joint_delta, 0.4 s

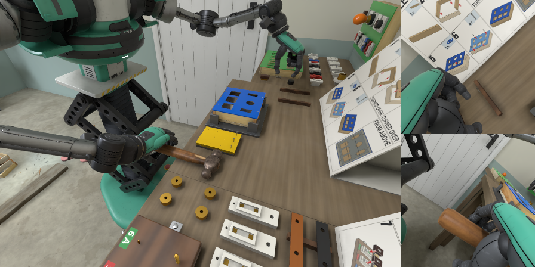R joints 59 84 -89 118 141 -40 -101, 314 -184 774, 0 35 -94, 3 94 35, 52, tips 15 13 124, 21 80 125, 4 80 125, -13 81 122, -28 83 110. L joints 63 46 -46 91 52 -72 23, 626 240 913, 0 0 -100, -99 17 0, 26, tips 15 -18 124, 15 -75 125, 6 -44 74, -10 -41 66, -21 -39 60. Torso joints 224. Base. Camera 606 -530 1185, -31 72 -62, 92 39 -2

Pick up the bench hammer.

R456463504447616486369499t500500500m500500500r500500500l501501500 L500500500500500500500501t500500500i500501500m500499499r500500499l500500499 B500500500
